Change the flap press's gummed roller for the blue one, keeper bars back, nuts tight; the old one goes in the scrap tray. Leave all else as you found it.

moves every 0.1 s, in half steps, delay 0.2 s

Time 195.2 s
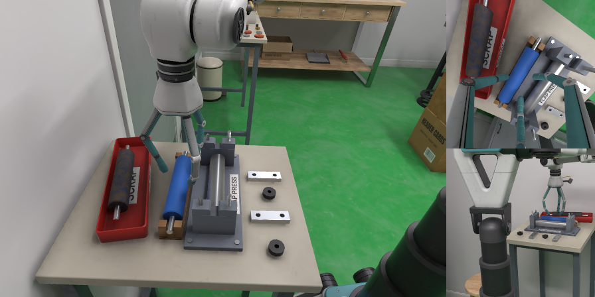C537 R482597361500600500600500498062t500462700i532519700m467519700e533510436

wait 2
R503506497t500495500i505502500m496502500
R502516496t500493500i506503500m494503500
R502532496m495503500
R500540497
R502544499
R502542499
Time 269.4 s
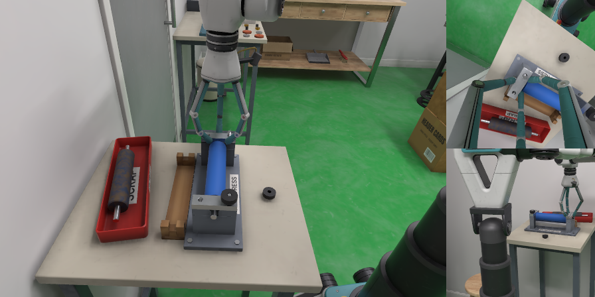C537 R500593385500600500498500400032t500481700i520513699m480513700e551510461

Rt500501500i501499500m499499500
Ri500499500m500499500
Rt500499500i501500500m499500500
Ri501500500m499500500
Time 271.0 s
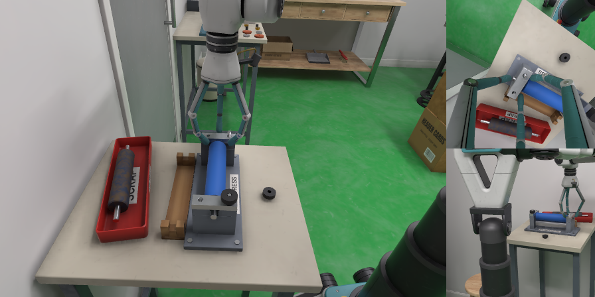C537 R500593385500600500498500400049t500469699i527516700m473516700e551511461

R505454496500492500500
R512436490500472500500
R529432476500450500500
R562450449501426502500
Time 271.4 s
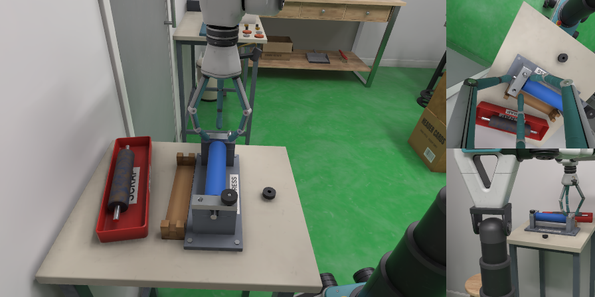C537 R501589385500600500501500400049t500469699i527516700m473516700e551510461

R593476424503414500500
R614496406502406499500
R619508402502404499500e469512466
R606524415499406498500e472516463
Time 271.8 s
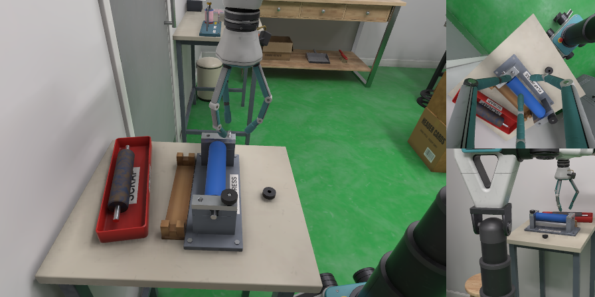C537 R510582377499600500540501408049t500469699i527515700m473516700e550507461

R586542432500410500500
R558564455500418500500
R536576471500428500500
R518578488499440498500
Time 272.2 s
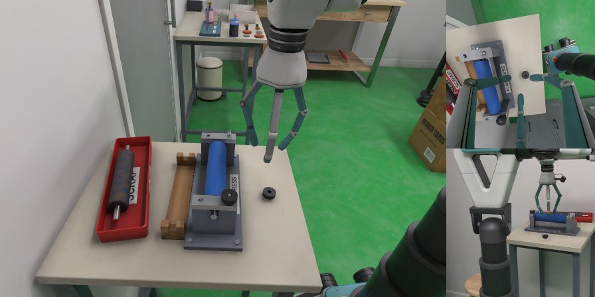C537 R527586364499600501581501441049t500469699i527515700m473516700e544510454

R508570494499452498500
R503554497500464500500
R502538499500476500500
R502520499
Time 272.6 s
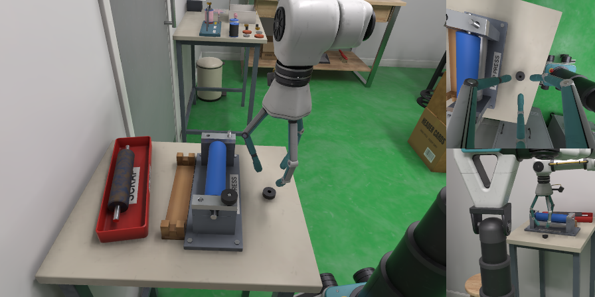C537 R530599362500600500596500471049t500469699i527515700m473516700e543516451

hold
hold
hold
hold
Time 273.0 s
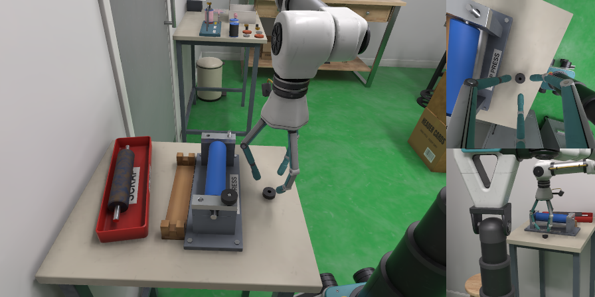C537 R530603362500600500598500479049t500469699i527515700m473516700e544518451

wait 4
R502506499
R502514499
R502526499
R502534499500498500500
R502536499
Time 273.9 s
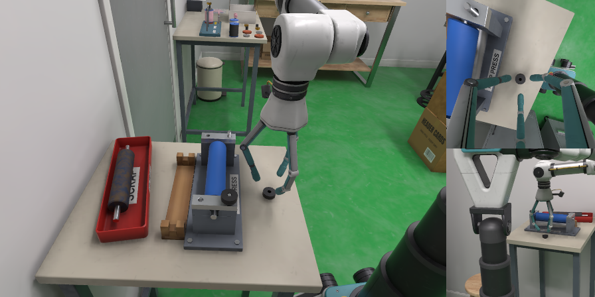C537 R530604362500600500598500479049t500469699i527515700m473516700e544519451

R502534499
R503528497
R503522497
R502514496
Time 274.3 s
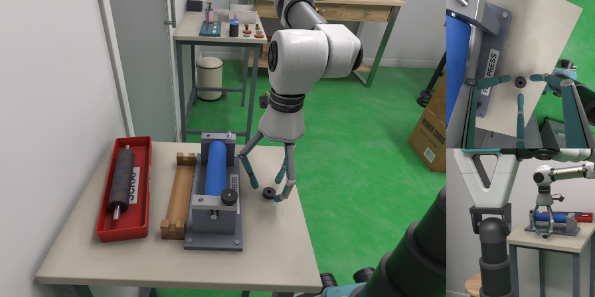C537 R530610362501600500598500480049t500469699i527515700m473516700e544522450

R502508499
hold
R502500499
hold
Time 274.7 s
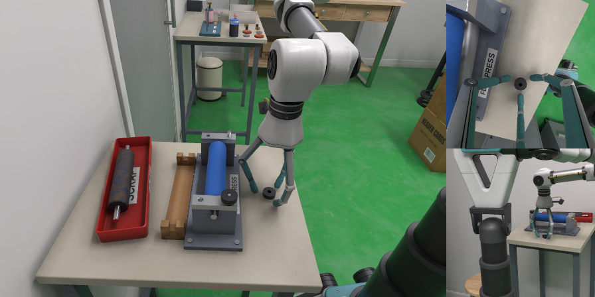C537 R530613361500600500598500480049t500469699i527515700m473516700e545523450

hold
Rt500505500i495497500m505497500
hold
Rt500505500m505497500
Rt500505500i495497500m505497500
Rt500505500m505497500
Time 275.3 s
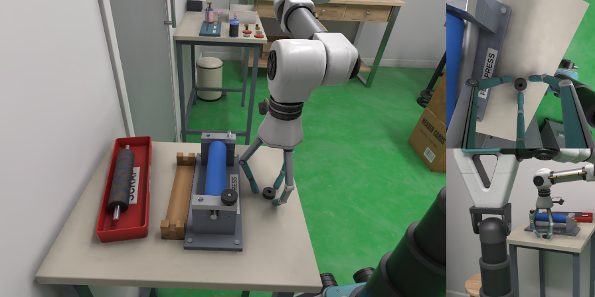C537 R530613362500600500598500480041t500473699i523513700m477514700e545523450

Rt500505500i495497500m505497500
Rt500505500i495497500m505497500
Rt500505500m505497500
Rt500503499i496497498m505497498
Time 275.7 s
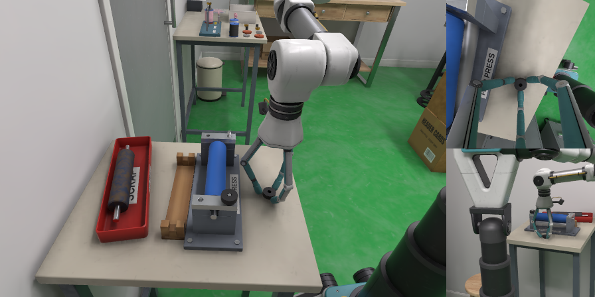C537 R530613361500600500598500480028t500479699i518510700m483510700e545523450

Rt500510496i486492494m514491494
Rt500517493i476487490m523486489
Rt500520493i474486489m526485488
hold
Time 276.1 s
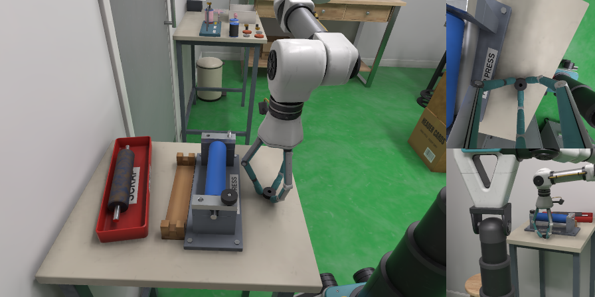C537 R530613361500600500598500480024t500481699i516509699m484509700e545523450

Rm526484488
R502488499t500518494
R503470497i474487489
R502444499501490502500
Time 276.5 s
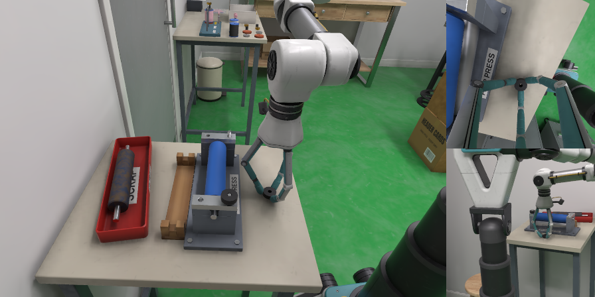C537 R530613362500600500598500480022t500483698i516508699m485509699e545523450

R503418497501472502500
R502394499500452500500e490434513
R501374502500438500500e491420518
R487372516500426500500i474488489
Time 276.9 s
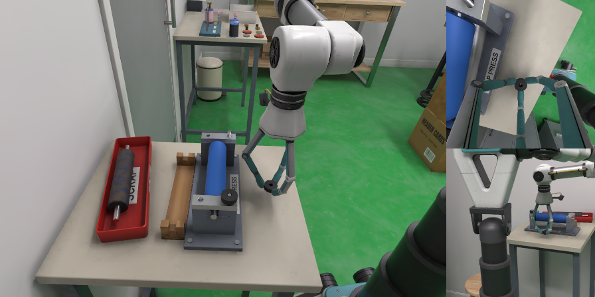C537 R529606362500600500599500484022t500483698i516508699m485509699e544520450

R465388539500418500500
R443422563502416499500
R425456582502422499500
R420482586502430499500
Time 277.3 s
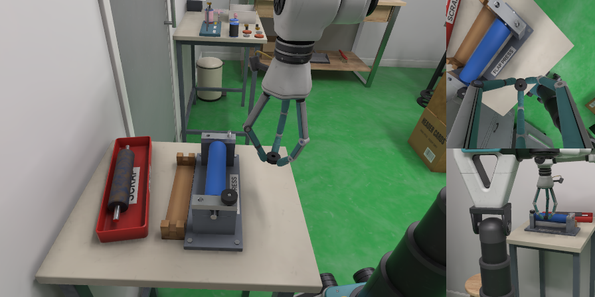C537 R527587364499600500597501523022t500483698i515509699m485509699e543507454

R425494582500440500500
R436500570501448502500
R448502556501456502500
R461508540501466502500
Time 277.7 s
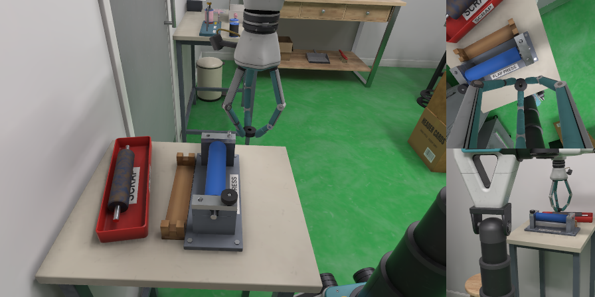C537 R515581377500600500580500560022t500483698i515509699m485509699e550502461

R476514525501474502500
R490514510501484502500i474489489
R500510503
hold
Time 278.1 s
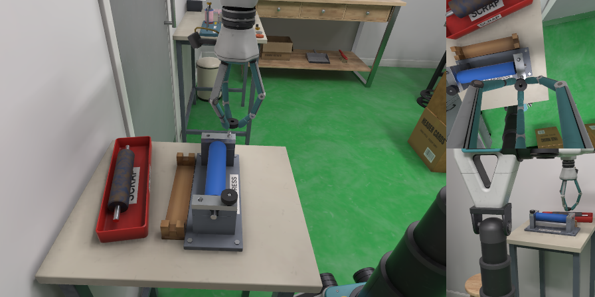C537 R507583385500600500565500576022t500483698i515509699m485509699e553502464

hold
hold
hold
hold
hold
